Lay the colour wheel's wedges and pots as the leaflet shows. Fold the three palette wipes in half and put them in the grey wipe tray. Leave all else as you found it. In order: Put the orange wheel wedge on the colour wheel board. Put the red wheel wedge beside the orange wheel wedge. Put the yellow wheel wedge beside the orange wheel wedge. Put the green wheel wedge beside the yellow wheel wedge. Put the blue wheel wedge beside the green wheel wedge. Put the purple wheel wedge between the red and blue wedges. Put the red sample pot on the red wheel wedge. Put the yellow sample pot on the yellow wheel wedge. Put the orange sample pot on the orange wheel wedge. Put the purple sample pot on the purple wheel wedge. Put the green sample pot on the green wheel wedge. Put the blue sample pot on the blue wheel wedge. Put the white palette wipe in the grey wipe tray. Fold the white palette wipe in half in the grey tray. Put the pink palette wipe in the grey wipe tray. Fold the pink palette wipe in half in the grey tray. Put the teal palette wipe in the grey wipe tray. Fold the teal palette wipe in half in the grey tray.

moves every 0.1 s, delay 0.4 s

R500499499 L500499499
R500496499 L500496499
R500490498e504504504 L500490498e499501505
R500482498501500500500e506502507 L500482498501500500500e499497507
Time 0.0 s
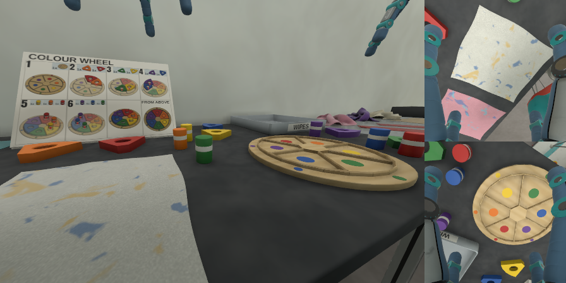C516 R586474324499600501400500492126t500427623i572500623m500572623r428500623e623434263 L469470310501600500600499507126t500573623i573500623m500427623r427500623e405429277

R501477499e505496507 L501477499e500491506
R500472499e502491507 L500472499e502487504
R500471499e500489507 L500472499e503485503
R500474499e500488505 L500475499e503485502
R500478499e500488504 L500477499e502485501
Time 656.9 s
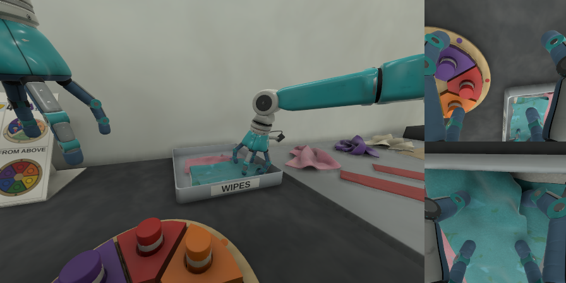C516 R526553363485597519452510413068t500459623i541500623m500541623r459500623e585490302 L443515297495599516412488546117t500566623i565500624m500435624r435500623e377451268

R501499502t500505500i495500500m500495500r505500500
R501499502t500506500i495500500m500495500r505500500
R502499502t500506500i495500500m500495500r505500500
R502499502t500506500i495500500m500495500r505500500
R501499501t500506500i495500500m500495500r505500500
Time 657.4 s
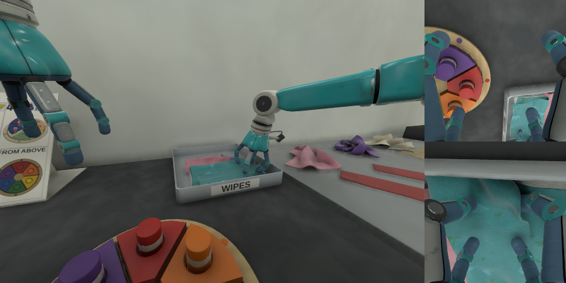C516 R527554364485597519452510413054t500467623i534500623m500535623r465500623e584491302 L443515297495599516412488546117t500566623i565500624m500435624r435500623e377451268

R501499501t500506500i495500500m500495500r505500500
R502499500t500505500i495500500m500495500r505500500
R502499498501500499500t500505500i495500500m500495500r505500500
R502499497t500505500i495500500m500495500r505500500
R502498498t500505500i494500500m500495500r505500500
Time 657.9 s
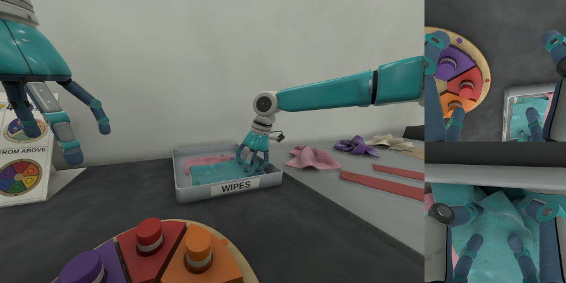C516 R527554366485597519452510413040t500475623i528500623m500529623r472500623e584491302 L443515297495599516412488546117t500566623i565500624m500435624r435500623e377451268

R503499498500500499500t500505500i494500500m500495500r505500500
R503499497t500505500i494500500m500495500r505500500
Rt500505500i494500500m500495500r505500500
R502498497500500499500t500506500i494500500m500495500r505500500
R502498497t500506500i494500500m500495500r505500500
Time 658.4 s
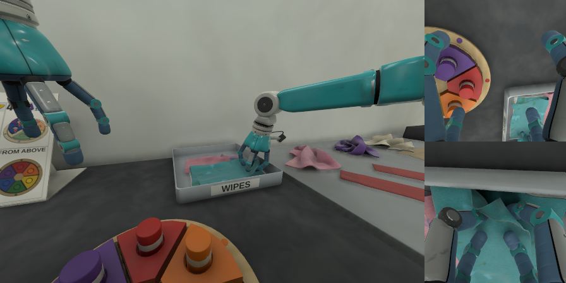C516 R529554365486597520452511413024t500483623i520500623m500521623r479500623e585491301 L443515297495599516412488546117t500566623i565500624m500435624r435500623e377451268

R502498498501500499500t500506500i494500500m500495500r505500500
R502499498t500506500i494500500m500494500r505500500
R502499497t500506500i493500500m500494500r505500500
R502499497500500499500t500507499i492500499m500494500r506500500
R502498498t500508499i490500499m500494500r506500500
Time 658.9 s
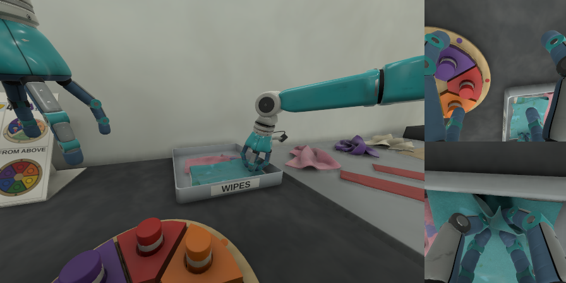C516 R530554364488597520452512413011t500491624i513500624m500515623r485500623e586491301 L443515297495599516412488546117t500566623i565500624m500435624r435500623e377451268

R501498498501500499500t500506498i494500498m500493500r506500500
R501498498t500504498i495500497m500492501r507500500
Rt500504497m500490500r509500501
Rr510500499
Rt500509495i487500494m500490494r511500494
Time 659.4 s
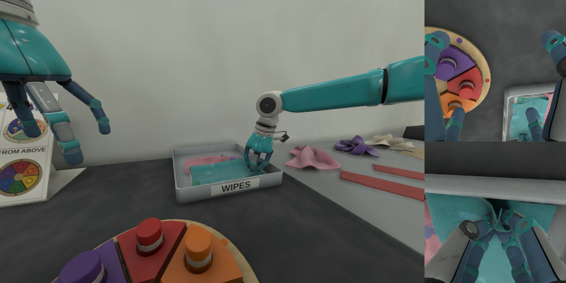C516 R531554363489597521452513413001t500494626i511500627m500509625r491500625e587490301 L443515297495599516412488546117t500566623i565500624m500435624r435500623e377451268

Rt500514493i480500490m500484489r517500487
R500497499t500518490i474500485m500478484r522500482
R499495498
R499494498r522500485
R499493498m500480486r521500486
